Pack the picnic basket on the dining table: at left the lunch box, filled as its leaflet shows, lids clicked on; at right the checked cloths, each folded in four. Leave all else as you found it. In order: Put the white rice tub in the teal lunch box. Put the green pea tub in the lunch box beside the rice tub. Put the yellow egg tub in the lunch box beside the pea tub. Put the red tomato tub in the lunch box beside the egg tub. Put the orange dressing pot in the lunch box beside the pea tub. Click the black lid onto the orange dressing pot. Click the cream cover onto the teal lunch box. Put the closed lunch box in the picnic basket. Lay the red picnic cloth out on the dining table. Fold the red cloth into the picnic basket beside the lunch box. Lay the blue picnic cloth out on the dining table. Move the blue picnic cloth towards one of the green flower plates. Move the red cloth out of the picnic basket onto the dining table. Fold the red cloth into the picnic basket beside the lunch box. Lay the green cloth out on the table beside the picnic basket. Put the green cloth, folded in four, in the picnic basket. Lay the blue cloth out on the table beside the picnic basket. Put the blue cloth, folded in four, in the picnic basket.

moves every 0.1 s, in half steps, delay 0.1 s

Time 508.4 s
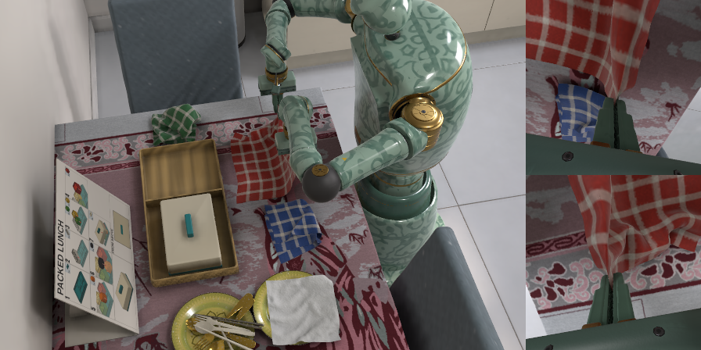C552 R508883617503599486402500481003e515840696 L521876553503599487598500520002e534811490

R478450495 L478452495
R477452495 L477454495500500502500
R477452495 L477454495
R478454495 L479454493
R484456497 L484458497
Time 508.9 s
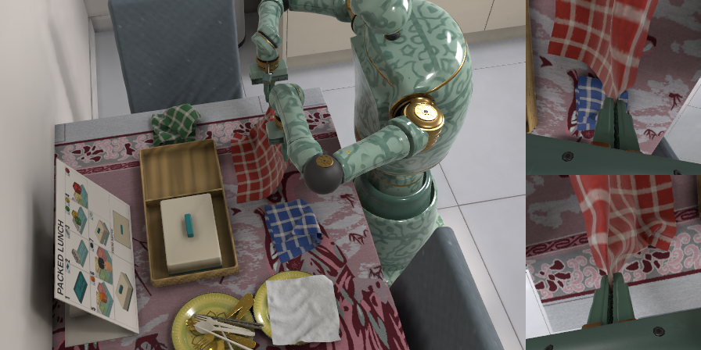C552 R502870616503599486402500481003e510831694 L515864552503599486598500520002e535803490

R492464498 L492464498
R506478501 L506478501
R522492505 L522492505
R533510507 L533510507
R537524508 L537524508
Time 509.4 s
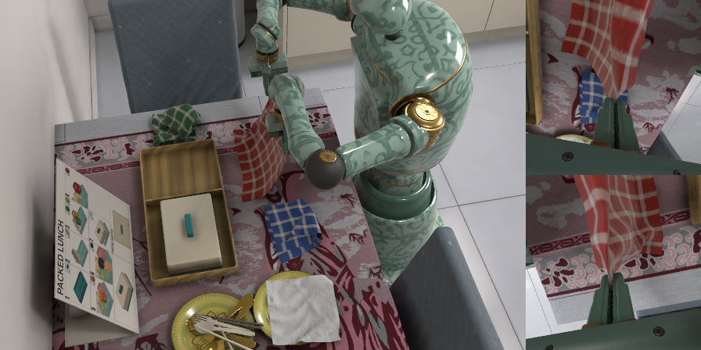C552 R504866617503599486402500481003e510828694 L517860552502599486598501520002e535800490

R533536507 L533536507
R529544506 L529542506
R527546506 L527546506
R525544507 L527546506
R525546505 L525546505
